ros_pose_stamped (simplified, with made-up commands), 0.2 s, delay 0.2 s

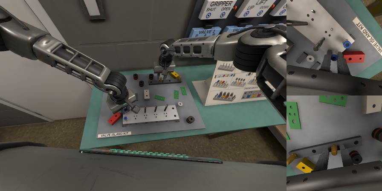R 538 -82 870, 0 0 -100, -15 99 0, 31. L 302 107 882, 0 -1 -100, -63 77 0, 16. Base. Head 4 57. Camera 110 5 1329, 54 4 -84, 7 -100 0
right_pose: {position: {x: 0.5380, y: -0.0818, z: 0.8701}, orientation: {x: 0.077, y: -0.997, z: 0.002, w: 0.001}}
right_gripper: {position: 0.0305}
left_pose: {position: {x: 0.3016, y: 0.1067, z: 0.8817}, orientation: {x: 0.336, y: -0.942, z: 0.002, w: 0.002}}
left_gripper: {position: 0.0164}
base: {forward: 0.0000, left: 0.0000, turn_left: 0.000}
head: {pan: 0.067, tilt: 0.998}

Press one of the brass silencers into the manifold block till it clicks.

right_pose: {position: {x: 0.5379, y: -0.0815, z: 0.8668}, orientation: {x: 0.078, y: -0.997, z: 0.001, w: 0.001}}
right_gripper: {position: 0.0000}
left_pose: {position: {x: 0.3012, y: 0.1065, z: 0.8694}, orientation: {x: 0.335, y: -0.942, z: 0.003, w: 0.002}}
left_gripper: {position: 0.0000}
base: {forward: -0.0001, left: 0.0000, turn_left: 0.000}
